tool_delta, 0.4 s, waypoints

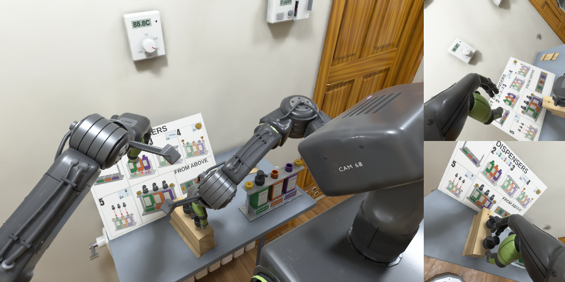R -57 584 468, 0 100 -1, -36 1 93, 46, tips 15 17 124, 24 77 125, 6 77 125, -10 40 66, -22 39 59. L -182 358 478, -22 90 37, -16 35 -93, 31, tips 15 -24 124, 24 -70 125, 6 -70 125, -10 -40 66, -21 -39 60. Base. Camera 1625, -2 58 82, 100 4 0

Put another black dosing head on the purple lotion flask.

R500500513500500500495t500502500i500496500m500498500l500501500 L500500500500500500501t500500500i499500500m500500500r500500500l500499499 B500500500
